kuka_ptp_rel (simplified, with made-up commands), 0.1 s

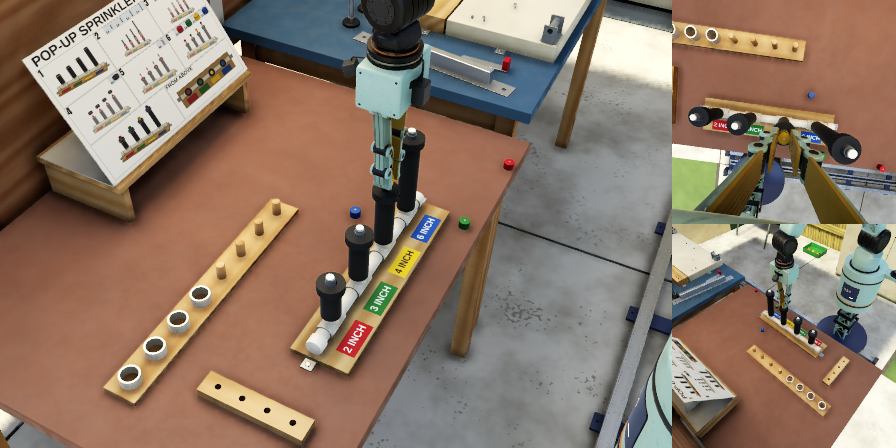R joints 13 31 118 0 32 -13, 668 -148 224, 0 0 -100, 0 -100 0, 21. Torso joints 165. Camera 252 834 1109, 34 -64 -69, -88 -47 0

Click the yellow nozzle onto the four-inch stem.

GRIP(11.8)
